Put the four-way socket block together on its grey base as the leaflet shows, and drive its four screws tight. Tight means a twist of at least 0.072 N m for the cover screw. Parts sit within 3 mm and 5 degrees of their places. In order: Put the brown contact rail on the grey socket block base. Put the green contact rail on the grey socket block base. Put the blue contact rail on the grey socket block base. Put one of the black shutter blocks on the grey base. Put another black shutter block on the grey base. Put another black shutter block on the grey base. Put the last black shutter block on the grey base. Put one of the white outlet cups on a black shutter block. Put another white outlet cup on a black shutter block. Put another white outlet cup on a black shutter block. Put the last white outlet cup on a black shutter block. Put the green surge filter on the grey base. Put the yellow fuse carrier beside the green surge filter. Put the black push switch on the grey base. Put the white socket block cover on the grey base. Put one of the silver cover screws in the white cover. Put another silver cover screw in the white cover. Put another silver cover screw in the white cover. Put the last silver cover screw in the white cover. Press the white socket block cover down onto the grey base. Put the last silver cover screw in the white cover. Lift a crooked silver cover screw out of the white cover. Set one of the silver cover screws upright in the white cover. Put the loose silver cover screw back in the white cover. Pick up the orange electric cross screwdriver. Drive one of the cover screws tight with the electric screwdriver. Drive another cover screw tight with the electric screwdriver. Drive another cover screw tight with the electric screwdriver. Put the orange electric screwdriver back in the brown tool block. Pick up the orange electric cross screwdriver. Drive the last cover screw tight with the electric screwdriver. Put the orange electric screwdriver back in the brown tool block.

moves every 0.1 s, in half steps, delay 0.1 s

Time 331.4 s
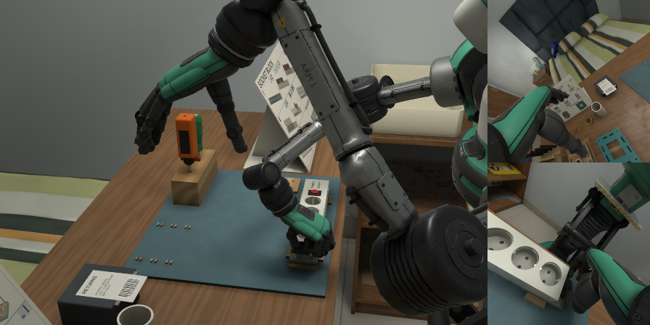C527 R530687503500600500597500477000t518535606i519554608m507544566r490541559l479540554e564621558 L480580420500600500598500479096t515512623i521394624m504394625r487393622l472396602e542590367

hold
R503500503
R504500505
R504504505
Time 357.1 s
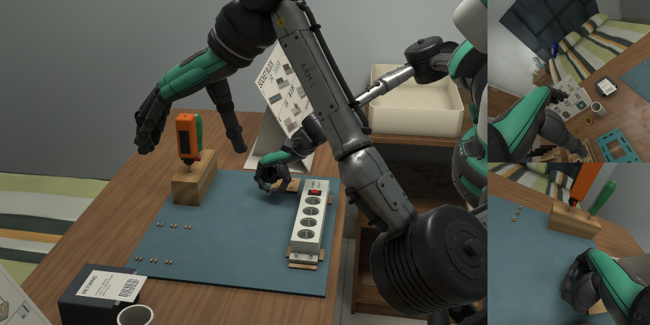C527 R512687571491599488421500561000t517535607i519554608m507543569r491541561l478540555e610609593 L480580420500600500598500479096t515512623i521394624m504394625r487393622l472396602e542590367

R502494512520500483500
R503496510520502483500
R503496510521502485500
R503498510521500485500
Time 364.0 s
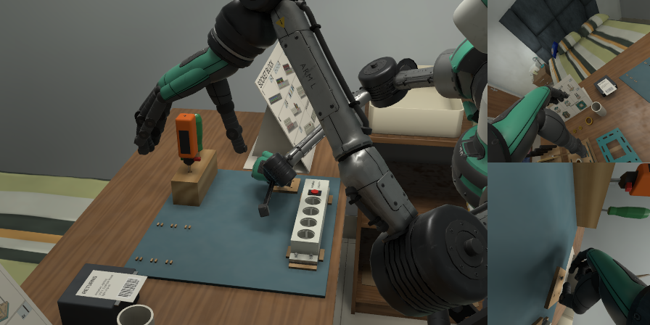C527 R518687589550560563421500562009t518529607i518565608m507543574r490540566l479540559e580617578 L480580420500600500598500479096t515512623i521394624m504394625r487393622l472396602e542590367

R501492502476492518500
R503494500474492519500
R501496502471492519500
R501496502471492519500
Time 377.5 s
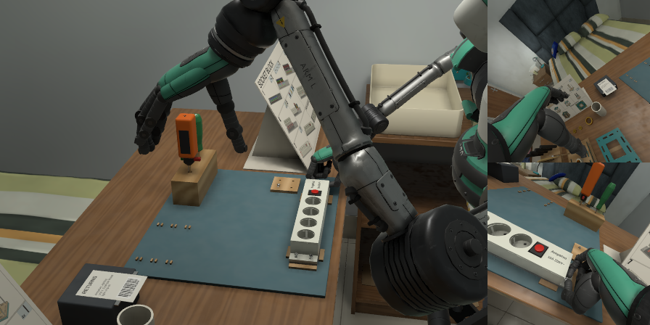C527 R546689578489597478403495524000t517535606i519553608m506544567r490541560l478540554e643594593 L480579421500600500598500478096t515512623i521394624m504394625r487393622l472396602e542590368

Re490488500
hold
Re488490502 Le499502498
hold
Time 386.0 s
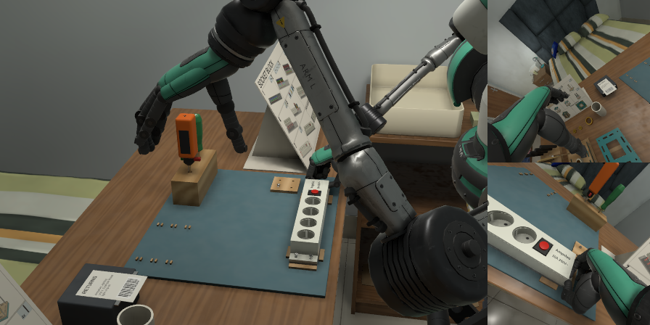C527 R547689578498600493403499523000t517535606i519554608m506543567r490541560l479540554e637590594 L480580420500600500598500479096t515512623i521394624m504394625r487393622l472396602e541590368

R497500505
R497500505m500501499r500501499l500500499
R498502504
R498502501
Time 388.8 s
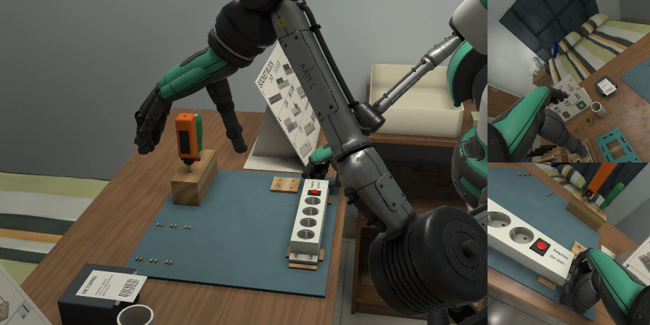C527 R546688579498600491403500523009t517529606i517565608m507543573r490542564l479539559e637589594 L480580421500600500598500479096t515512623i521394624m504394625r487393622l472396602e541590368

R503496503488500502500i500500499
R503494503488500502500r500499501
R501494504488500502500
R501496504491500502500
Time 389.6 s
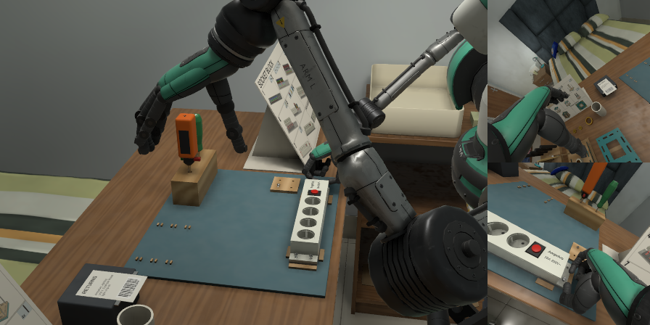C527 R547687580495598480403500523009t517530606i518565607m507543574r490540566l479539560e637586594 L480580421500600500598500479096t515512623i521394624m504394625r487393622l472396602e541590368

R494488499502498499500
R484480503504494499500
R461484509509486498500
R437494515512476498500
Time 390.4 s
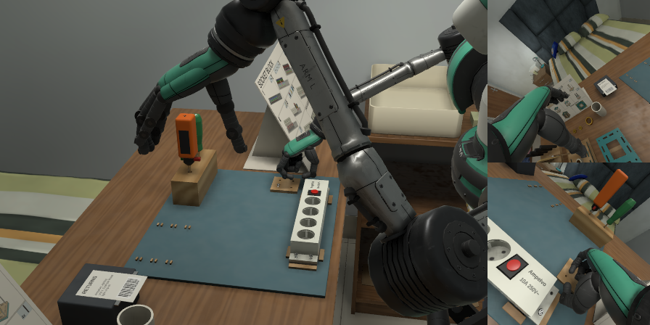C527 R528685585500600492400500499009t517530606i518565607m507543574r490540566l479539560e631601595 L480580421500600500598500479096t515512623i521394624m504394625r487393622l472396602e541590368

R442510512513478503500
R465514508510486502500
R484510506
hold
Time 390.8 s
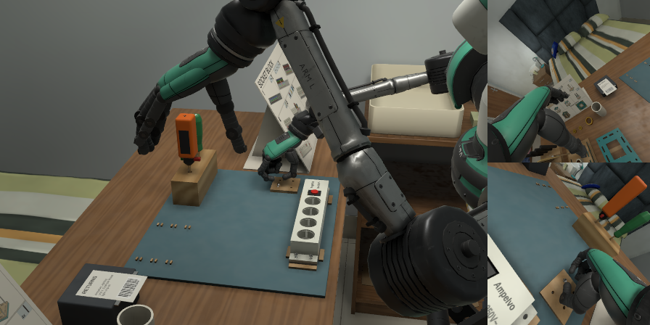C527 R518687588500600499401500485009t517530606i518565607m507543574r490540566l479539560e623617592 L480580420500600500598500479096t515512623i521394624m504394625r487393622l472396602e541590368

hold
hold
R499506498
R499512498500498500500
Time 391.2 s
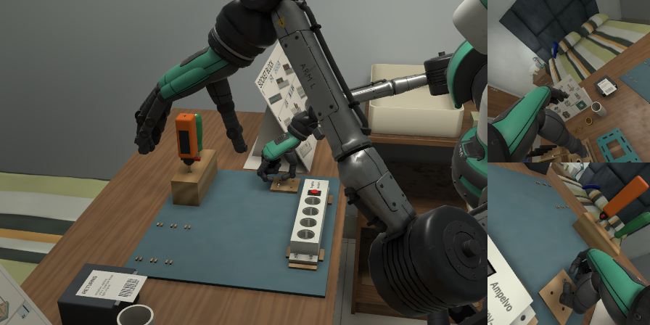C527 R517688588500600500401500485009t517530606i518565607m507543574r490540566l479539560e622618592 L480580420500600500598500479096t515512623i521394624m504394625r487393622l472396602e541590368

R499516498
R500516500
hold
R500504500
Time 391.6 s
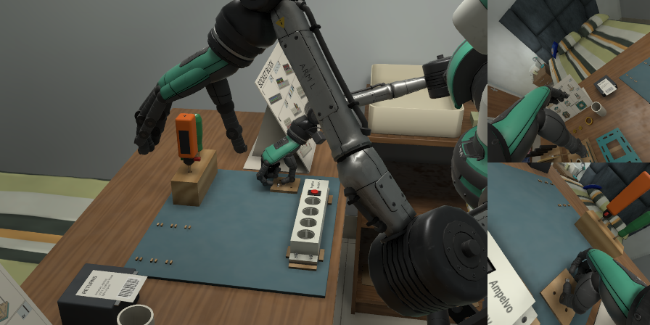C527 R517691588500600500401500484009t517530606i518565607m507543574r490540566l479539560e621620591 L480580421500600500598500479096t515512623i521394624m504394625r487393622l472396602e541590368

hold
Rt500505500i500495500
hold
Ri500495500
Ri500495500
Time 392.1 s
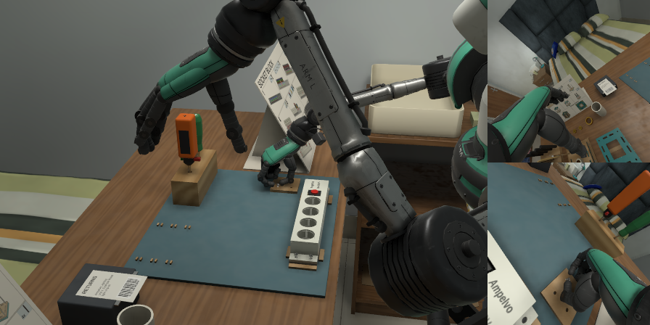C527 R517691588500600500401500484003t517534606i518561608m507543574r490540566l479539560e621620591 L480580420500600500598500479096t515512623i521394624m504394625r487393622l472396602e541590368

Rt500501500i500495500
Rt500502500i500495500
Rt500503500i500495500
Rt500498500i500499500
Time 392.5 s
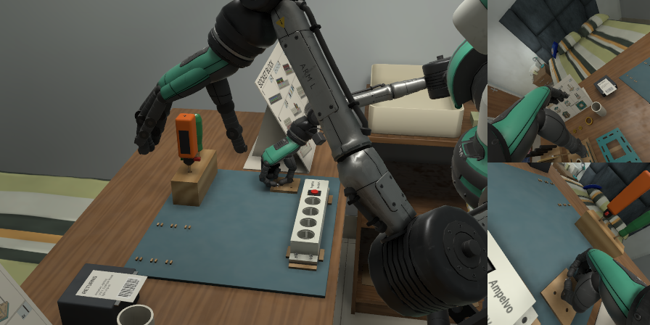C527 R517691588500600500401500484000t517535607i519556608m507543574r490540566l479539560e621620591 L480580420500600500598500479096t515512623i521394624m504394625r487393622l472396602e541590368

Rt501501498i501498498m500500499r500500499l500500499
Ri501497497m500500497r500500497l501500497
Rt500503498
Rt500503499i500497499m500500497r500500497l501500497
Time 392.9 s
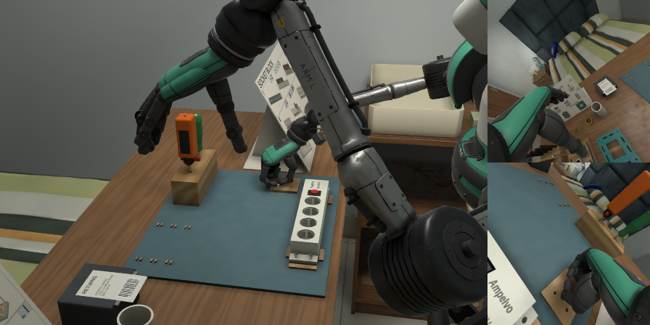C527 R517691588500600500401500484000t518535606i519555607m507544572r490540564l479539558e621620591 L480580421500600500598500479096t515512623i521394624m504394625r487393622l472396602e541590368

Rm500500497r500500497
Rm500500497l500501498
Rm500500497r500501498
hold
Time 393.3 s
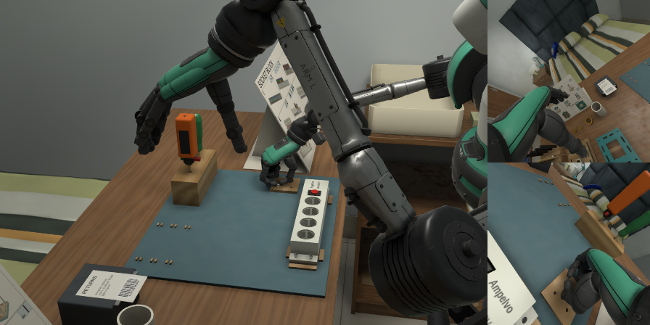C527 R517691588500600500401500484000t518535606i519554608m507544568r491540561l479540555e621620591 L480580420500600500598500479096t515512623i521394624m504394625r487393622l472396602e541590368

R499500498r499501498l500501499
hold
R499500498
hold
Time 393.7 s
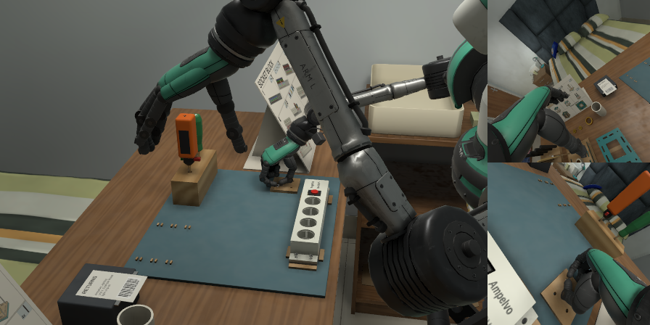C527 R517691588500600500401500484000t518535606i519554608m507544567r490541559l479541554e621620591 L480580420500600500598500479096t515512623i521394624m504394625r487393622l472396602e541590368

hold
R500498500
R500494500
R500484500
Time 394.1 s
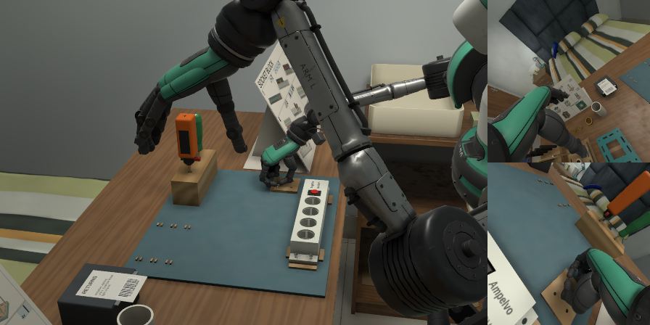C527 R517691587500600500401500484000t518535606i519554608m507544567r490541559l479541554e621620591 L480580421500600500598500479096t515512623i521394624m504394625r487393622l472396602e541590368

R502474499501502502500
R515464496501508502500
R535460492500518500500
R558464486500528500500
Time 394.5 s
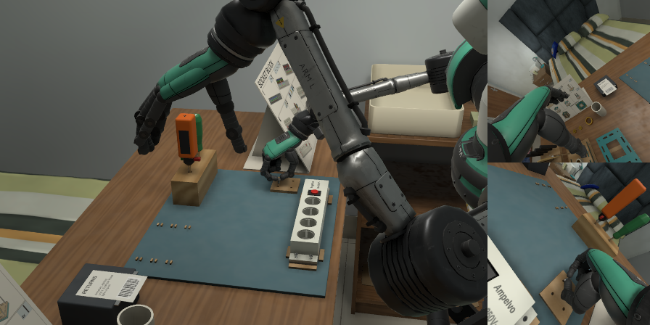C527 R518685587499600501401499488000t518535606i519554608m507544567r490541559l479541554e623617592 L480580421500600500598500479096t515512623i521394624m504394625r487393622l472396602e541590368

R576474479499538498500
R582488474499540498500
R575500474499538498500
R552516481497526500500
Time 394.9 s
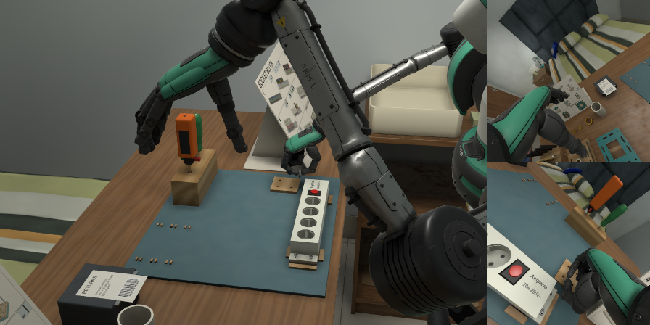C527 R533681582500600501401500512000t518535606i519554608m507544567r490541559l479541554e631598595 L480579420500600500598500478096t515512623i521394624m504394625r487393622l472396602e541590368

R526526491498516501500
R512522498
hold
R500500500
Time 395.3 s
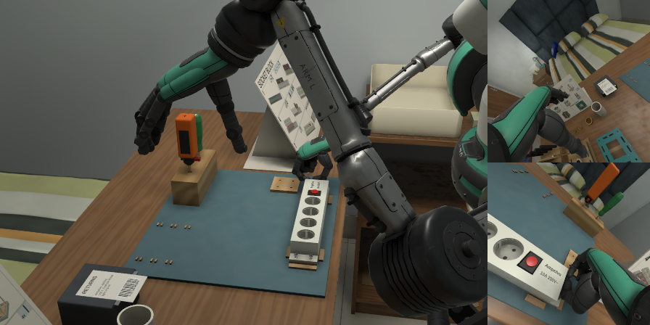C527 R539685580499600500402499522000t518535606i519554608m507544567r490541559l479541554e633593595 L480580421500600500598500479096t515512623i521394624m504394625r487393622l472396602e541590368

hold
hold
R500504500
R498508501499500498500
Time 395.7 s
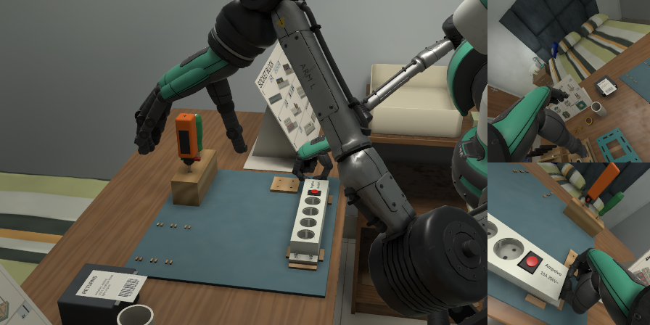C527 R538685580499600500402499522000t518535606i519554608m507544567r490541559l479541554e633593595 L480580420500600500598500479096t515512623i521394624m504394625r487393622l472396602e541590368

R500510500
R500508500
hold
R500502500
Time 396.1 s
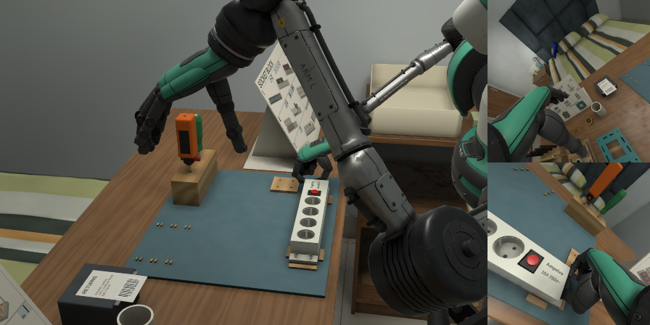C527 R538687580500600500402500522000t518535606i519554608m507544567r490541559l479541554e632594595 L480580421500600500598500479096t515512623i521394624m504394625r487393622l472396602e541590368

hold
hold
R500504500
R498508501
Ri501496497
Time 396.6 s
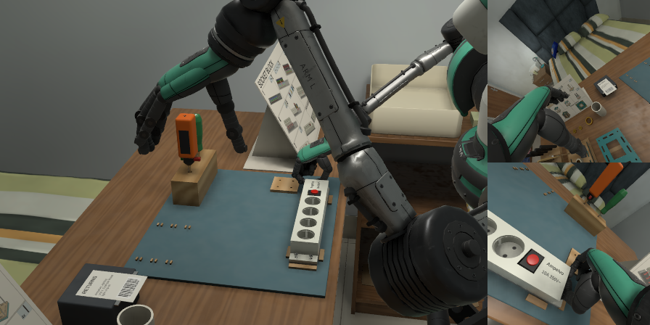C527 R538688580500600500402500522000t518535606i519554608m507544567r490541559l479541554e632595595 L480580420500600500598500479096t515512623i521394624m504394625r487393622l472396602e541590368

R500502500
Rt499502500
hold
Ri501498499
Rt500501499i500499499
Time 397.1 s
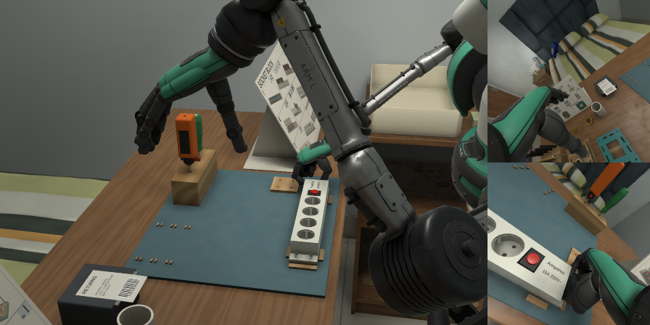C527 R538688581500600500402500522000t517535607i519554607m507544567r490541559l479541554e632596595 L480580421500600500598500479096t515512623i521394624m504394625r487393622l472396602e541590368

Rt501500500i499500500
Rt501499500i500501500
Rt501498500i500502500
Rt500496500i499506500m500500501r500500501l500500501
Rt500498500i499506501m500500504r500500502l500500502
Rm500500502l500500503
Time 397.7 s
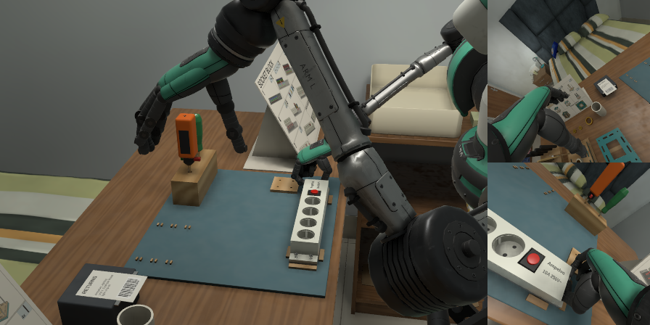C527 R538688580500600500402500522002t518532607i519557607m507544567r490541559l478541554e632596595 L480580420500600500598500479096t515512623i521394624m504394625r487393622l472396602e541590368

Rt500501500i500502500m500500502r500500502l500500502
R500490500m499500504r500500502l500500502
R500476500r500500502
R493464504500498500500m500500502r500500502
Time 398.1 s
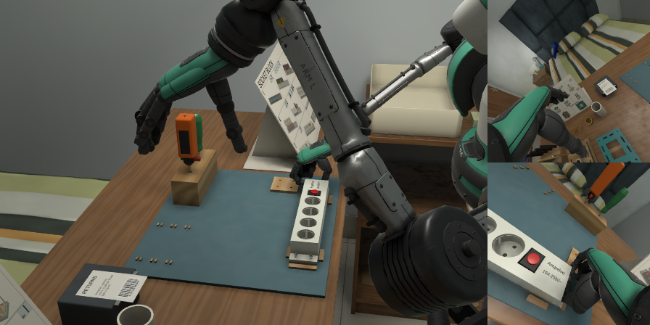C527 R538688580500600500402500522005t518532607i518561608m506543571r490541562l478541557e632596595 L480580421500600500598500479096t515512623i521394624m504394625r487393622l472396602e541590368

R482464510500492500500m500500502r500500502
R463474518502482499500r500500502l501499501
R440488528502472499500
R427498534500466500500r500499501
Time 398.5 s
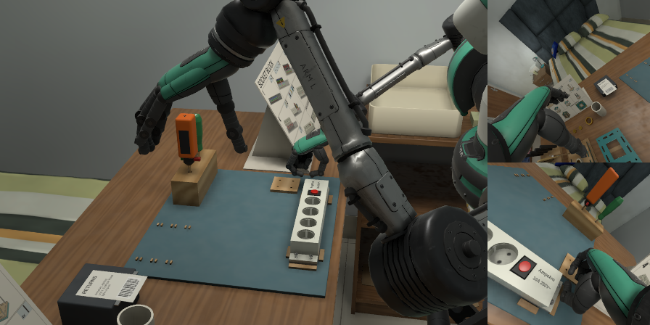C527 R535681582500600500401500516005t518532607i518561608m506543574r490541565l478540558e632594595 L480579420500600500598500479096t515512623i521394624m504394625r487393622l472396602e541590368

R427502534498464501500r500499501l500499501
R439504527500468503500
R456508519501476502500
R475508510501486502500
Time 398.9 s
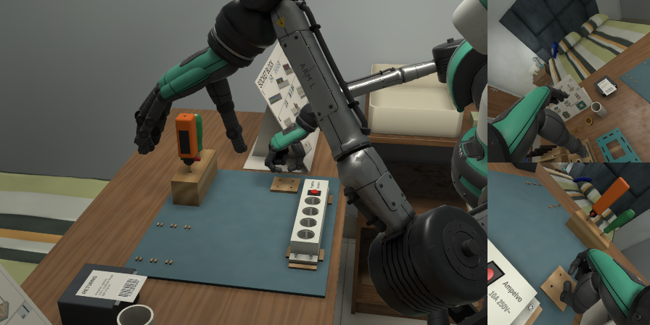C527 R521682589500600499400500494005t518532607i518561608m506543574r490540566l478539559e626612593 L480580421500600500598500479096t515512623i521394624m504394625r487393622l472396602e541590368

R490504503
hold
hold
hold
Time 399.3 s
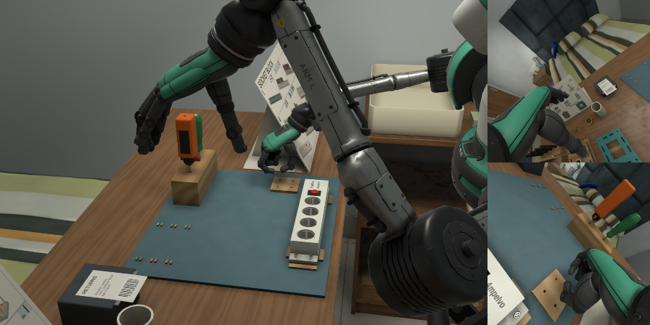C527 R517683590500600500401500487005t518532607i518561608m506543574r490540566l478539559e623617592 L480580420500600500598500479096t515512623i521394624m504394625r487393622l472396602e541590368

hold
hold
R501482502t500494500i499506500
R501464502t499489500i498511500
R498442501t498485501i498515500
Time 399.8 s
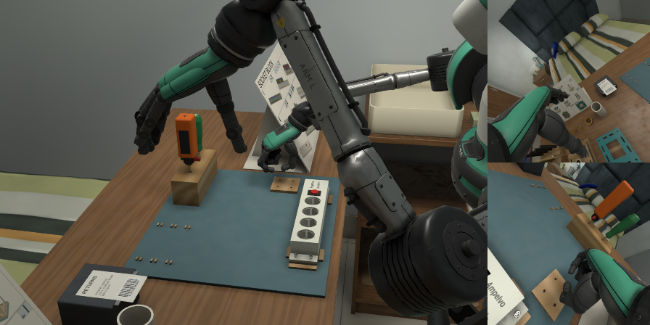C527 R518681591499600500401499488010t518529607i518565608m506543574r490540566l478539559e623616593 L480580421500600500598500479096t515512623i521394624m504394625r487393622l472396602e541590368

R497432500t498490501
R490420498500502500500e497472505
R478416495500504500500t499498500
R454408494500508500500
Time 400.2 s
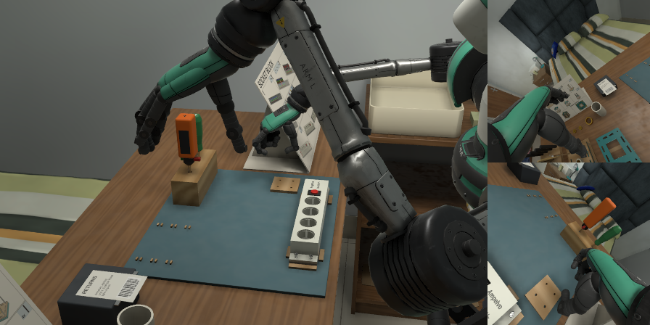C527 R516667590499600500401499489028t516517608i516578608m506543575r490540566l478539559e624611594 L480579421500600500598500478096t515512623i521394624m504394625r487393622l472396602e541590368

R433410491498512501500t501499500
R415410488498514501500
R409414484498516501500
R406418484500516503500
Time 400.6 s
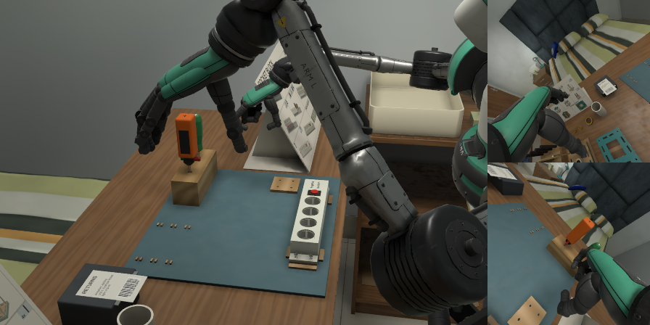C527 R502649589499600499400499497029t516516607i516578608m506543575r490540566l478539559e612615592 L480580421500600500598500479096t515512623i521394624m504394625r487393622l472396602e542590368

R406420484498516504500
R405422485498516504500
R402424485501518504500
R401428483501518504500
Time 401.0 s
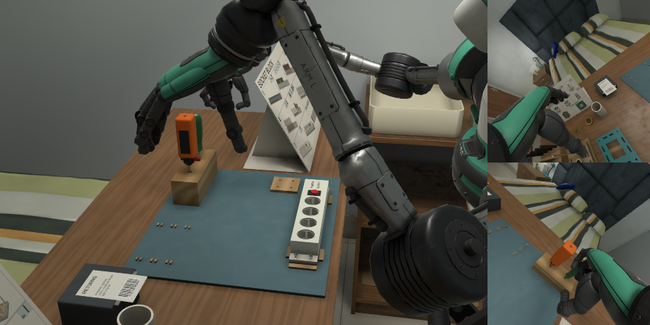C527 R483633586497600497400497508029t516516607i516578608m506543575r490540566l478539559e590616585 L480579421500600500598500479096t515512623i521394624m504394625r487393622l472396602e542590368

R404434484501518504500
R412454485501516504500
R426478489501514504500
R452512495
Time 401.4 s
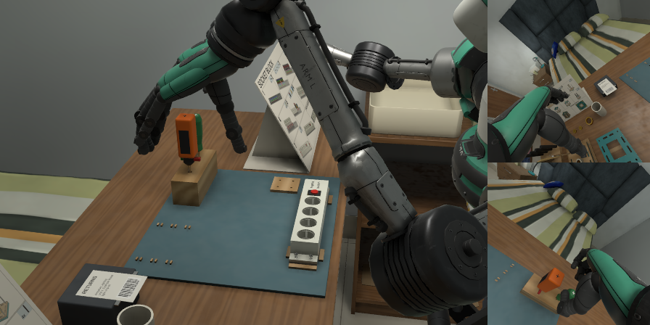C527 R464621583495600498402495520029t516516607i516578608m506543575r490540566l478539559e570606573 L480580420500600500598500479096t515512623i521394624m504394625r487393622l472396602e542590368

R477540501
R493554504501502502500
R498546501
R501526502
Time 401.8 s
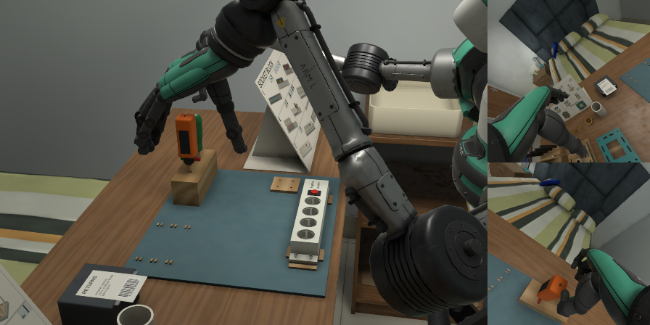C527 R460628583494600498403494522029t516516607i516578608m506543575r490540566l478539559e566605568 L480580421500600500598500478096t515512623i521394624m504394625r487393622l472396602e542590367

hold
R500500500
hold
hold
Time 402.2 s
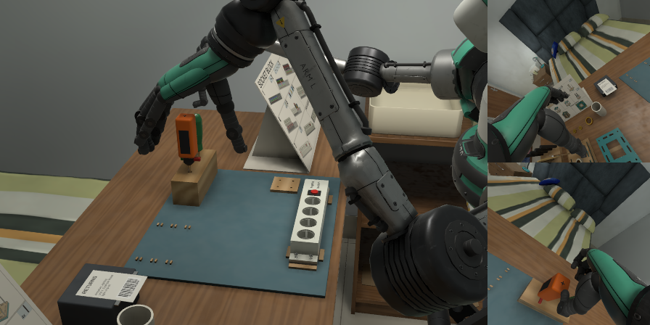C527 R460630583494600498403494522029t516516607i516578608m506543575r490540566l478539559e567607568 L480580420500600500598500479096t515512623i521394624m504394625r487393622l472396602e542590368

Ri500501502
Rt501496507i500507510m500501511
Rt501487515i502517516m499513534
Rt498478515i504523513m499544547
Rt498478507i507517505m501557535
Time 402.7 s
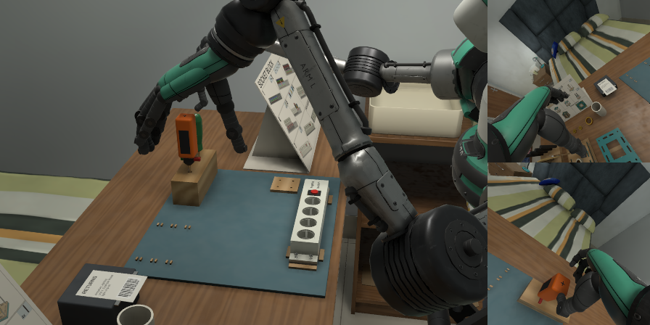C527 R460630583494600498403494522049t517507620i517593623m505549601r490540566l478539559e566607568 L480580420500600500598500479096t515512623i521394624m504394625r487393622l472396602e542590368

Ri504507500m501546513
Rt500494499i504502500m501524501
hold
hold
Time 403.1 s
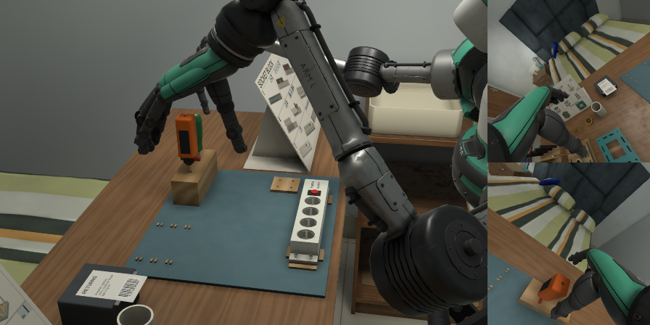C527 R460630583494600498403494522096t515488623i523604625m506605625r490540566l478539559e566607568 L480580421500600500598500479096t515512623i521394624m504394625r487393622l472396602e542590368

Ri500501500
R500508500t500505501i500491501m500494500
R500524503t500510501i500485501m500488500
R498544504499502498500t500515501i500487500m500488500
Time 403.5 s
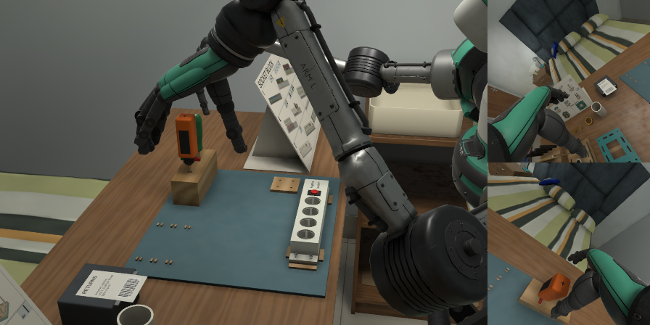C527 R460632583494600498403494522094t515491624i524599626m506603625r490540566l478539559e567607568 L480580420500600500598500479096t515512623i521394624m504394625r487393622l472396602e542590368

R498556504497502500500t499513500i500490500m500488500
R498562501t499506500m500494500
R500564503t500505500m500495500e509522505
R501558502i500499500m500499500
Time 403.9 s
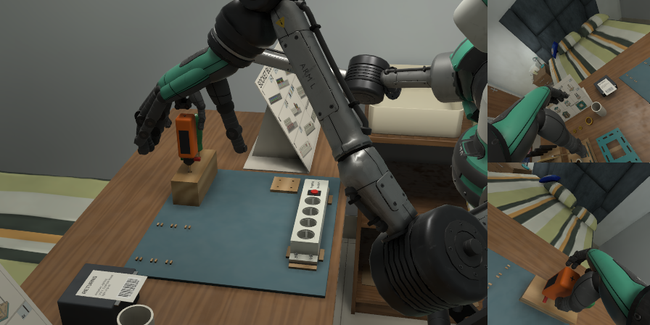C527 R459643584494600497403495523068t515505624i524586626m506589625r490540566l478539559e567612568 L480580421500600500598500479096t515512623i521394624m504394625r487393622l472396602e542590368

R501548502t500510500i500497500m500497500r500500499l501500499
R502536499t500501500i500500499m500499500r500501500l501500500
R500528500t500507500i500496500m500495500r500500499l501500499
R500518500t500496500i500501500m500498500r500500501l500500501
